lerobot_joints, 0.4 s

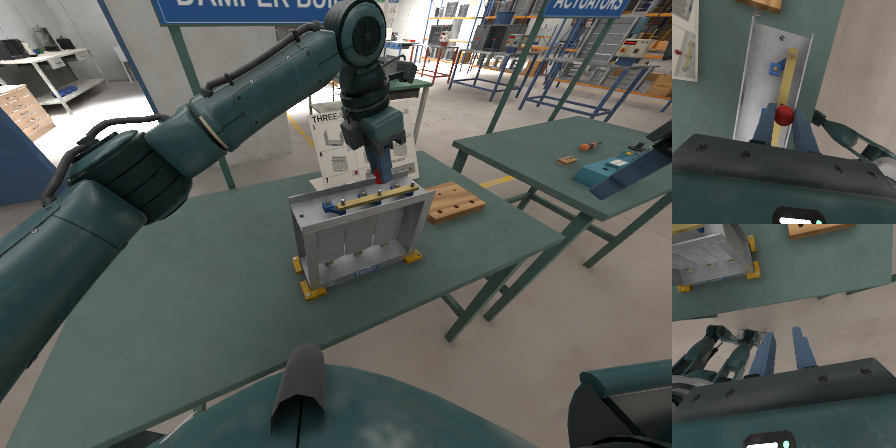R joints 115 92 -75 116 106 -109 9, 332 -416 321, 28 9 -95, 34 -94 1, 24. L joints 94 -4 -66 69 85 -94 -1, 478 -136 280, 10 -32 -94, -96 -29 0, 24. Torso joints 394. Base. Head -6 42. Camera 112 -10 488, 74 -8 -67, -11 -99 0
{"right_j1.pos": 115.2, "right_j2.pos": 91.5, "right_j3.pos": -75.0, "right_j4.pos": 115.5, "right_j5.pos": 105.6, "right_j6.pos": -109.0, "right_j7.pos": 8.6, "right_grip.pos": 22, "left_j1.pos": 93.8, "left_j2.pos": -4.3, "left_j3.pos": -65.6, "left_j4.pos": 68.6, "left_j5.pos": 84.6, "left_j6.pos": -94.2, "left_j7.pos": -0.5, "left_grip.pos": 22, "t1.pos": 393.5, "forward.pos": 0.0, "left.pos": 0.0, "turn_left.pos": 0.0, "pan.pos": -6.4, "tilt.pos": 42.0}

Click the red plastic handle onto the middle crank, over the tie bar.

{"right_j1.pos": 115.2, "right_j2.pos": 91.5, "right_j3.pos": -75.0, "right_j4.pos": 115.5, "right_j5.pos": 105.7, "right_j6.pos": -109.0, "right_j7.pos": 8.6, "right_grip.pos": 22, "left_j1.pos": 92.6, "left_j2.pos": -4.5, "left_j3.pos": -66.0, "left_j4.pos": 68.5, "left_j5.pos": 83.7, "left_j6.pos": -93.0, "left_j7.pos": -0.9, "left_grip.pos": 0, "t1.pos": 393.5, "forward.pos": 0.1, "left.pos": 0.0, "turn_left.pos": 0.0, "pan.pos": -6.3, "tilt.pos": 42.0}
